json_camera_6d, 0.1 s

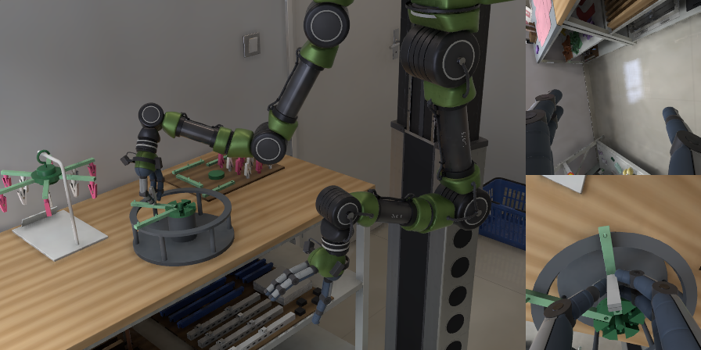R -322 66 1905, 8 88 47, 31 -46 83, 5, tips 0 -12 144, 12 10 146, -12 11 146. L 71 280 1398, -60 80 2, 67 49 56, 126, tips 0 75 145, 12 -74 147, -12 -74 147. Base. Camera 955, -5 -91 -41
{"right": {"position": [-0.322, 0.066, 1.905], "rotation": [-0.947, -0.081, 0.310, 0.311, -0.464, 0.829], "gripper": 0.005, "thumb": [0.000, -0.012, 0.144], "index": [0.012, 0.010, 0.146], "middle": [-0.012, 0.011, 0.146]}, "left": {"position": [0.071, 0.280, 1.398], "rotation": [-0.442, -0.345, 0.828, 0.669, 0.488, 0.560], "gripper": 0.126, "thumb": [0.000, 0.075, 0.145], "index": [0.012, -0.074, 0.147], "middle": [-0.012, -0.074, 0.147]}, "base": [0.000, 0.000, 0.000]}

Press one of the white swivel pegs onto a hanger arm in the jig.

{"right": {"position": [-0.321, 0.064, 1.904], "rotation": [-0.947, -0.078, 0.311, 0.310, -0.465, 0.829], "gripper": 0.000, "thumb": [0.000, 0.003, 0.137], "index": [0.012, -0.004, 0.140], "middle": [-0.012, -0.004, 0.140]}, "left": {"position": [0.070, 0.280, 1.399], "rotation": [-0.442, -0.345, 0.828, 0.669, 0.488, 0.560], "gripper": 0.126, "thumb": [0.000, 0.075, 0.145], "index": [0.012, -0.074, 0.147], "middle": [-0.012, -0.074, 0.147]}, "base": [0.000, 0.000, 0.000]}
